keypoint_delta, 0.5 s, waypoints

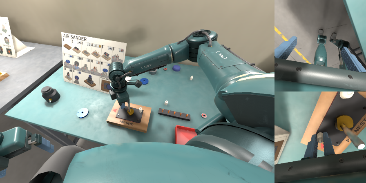R -78 474 336, -1 100 0, 43 0 -91, 15. L -318 373 71, 0 100 -1, 87 0 50, 110. Base. Head -30 48. Camera 526, 0 74 67, 100 0 0

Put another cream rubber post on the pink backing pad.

R500489500495499510505499490 B500500500
